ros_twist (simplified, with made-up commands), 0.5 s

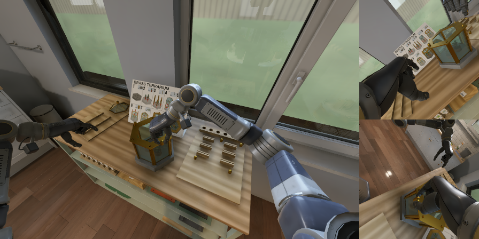R 480 36 220, -1 0 -100, -1 100 0, 5, tips 15 32 124, 16 58 125, 7 45 63, -10 43 56, -22 41 51. L 552 367 202, 24 -24 -94, -67 66 -34, 51, tips 15 -2 124, 15 -92 125, 6 -44 74, -10 -40 66, -21 -39 60. Base. Camera 118 -6 650, 75 -7 -66, -9 -100 0

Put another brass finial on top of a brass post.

right_twist: {linear: {x: 0.090, y: 0.204, z: 0.047}, angular: {x: 0.00, y: 0.00, z: 0.00}}
right_gripper: {position: 0.000}
right_thumb: {thumb_x: 0.000, thumb_y: 0.000, thumb_z: 0.000}
right_index: {index_x: 0.000, index_y: 0.000, index_z: 0.000}
right_middle: {middle_x: 0.000, middle_y: 0.000, middle_z: 0.000}
right_ring: {ring_x: 0.000, ring_y: 0.000, ring_z: 0.000}
right_little: {little_x: 0.000, little_y: 0.000, little_z: 0.000}
left_twist: {linear: {x: 0.000, y: 0.001, z: 0.000}, angular: {x: 0.00, y: 0.00, z: 0.00}}
left_gripper: {position: 0.051}
left_thumb: {thumb_x: 0.000, thumb_y: 0.000, thumb_z: 0.000}
left_index: {index_x: 0.000, index_y: 0.000, index_z: 0.000}
left_middle: {middle_x: 0.000, middle_y: 0.000, middle_z: 0.000}
left_ring: {ring_x: 0.000, ring_y: 0.000, ring_z: 0.000}
left_little: {little_x: 0.000, little_y: 0.000, little_z: 0.000}
cmd_vel: {linear: {x: 0.000, y: 0.000}, angular: {z: 0.000}}
